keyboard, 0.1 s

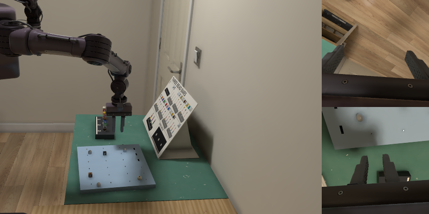R -138 668 1414, 0 100 0, -97 0 -24, 25. L -643 444 1841, 0 100 0, -61 0 79, 110. Base. Camera 764, 3 36 93, 100 -8 0

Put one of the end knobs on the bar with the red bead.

R> d11 f6 s16
